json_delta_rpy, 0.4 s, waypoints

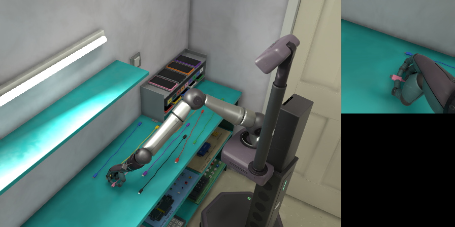R 436 621 832, -8 41 -91, 98 19 0, 2, tips 18 34 106, 19 58 108, 7 44 64, -10 42 58, -22 41 52. Base. Camera -466 1211 2165, 52 -57 -64, -73 -68 1

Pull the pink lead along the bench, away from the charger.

{"arm": {"position": {"x": -16.2, "y": 81.7, "z": -15.9}, "rotation": {"roll": 1.0, "pitch": -0.3, "yaw": 0.0}, "grip": 0.00, "thumb": {"thumb_x": 0.1, "thumb_y": 2.4, "thumb_z": -1.0}, "index": {"index_x": 0.7, "index_y": -3.8, "index_z": -2.1}, "middle": {"middle_x": 0.0, "middle_y": 0.1, "middle_z": -0.3}, "ring": {"ring_x": -0.2, "ring_y": 0.2, "ring_z": 0.0}, "little": {"little_x": 0.4, "little_y": -0.1, "little_z": 0.6}}}
